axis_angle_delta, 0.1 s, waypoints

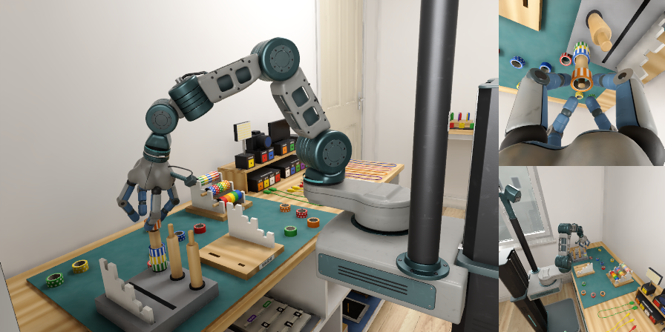R 533 348 971, 31 13 -94, 33 91 24, 40, tips 0 -37 157, 36 0 157, 0 22 153, -23 0 154. Base. Camera -181 799 1294, 61 -75 -26, -78 -62 -7

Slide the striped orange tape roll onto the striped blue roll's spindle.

position: 0.0 0.0 -5.2; rotation: 0.70 0.18 0.70 0.1; gripper: 2.6; thumb: 0.0 0.6 -0.2; index: -1.0 0.0 -0.4; middle: 0.0 0.0 0.0; ring: 0.0 0.0 0.0
base: 0.0 0.0 0.0
